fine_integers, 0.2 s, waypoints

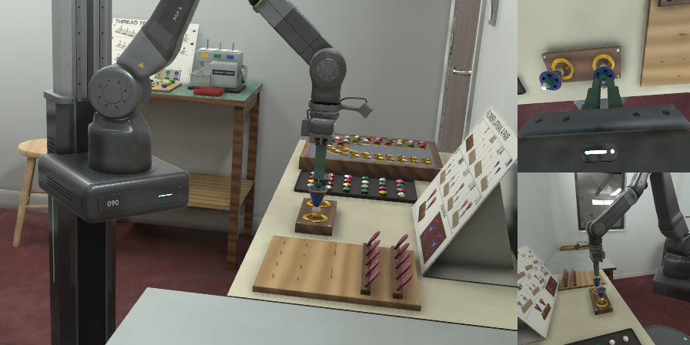R 423 293 117, 0 0 -100, 71 -71 0, 11. Base. Camera 1569 -739 538, -77 58 -27, 59 80 6
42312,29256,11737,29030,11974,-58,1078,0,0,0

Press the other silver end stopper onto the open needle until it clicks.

42303,29281,11265,29028,11972,-37,0,15,-7,-1
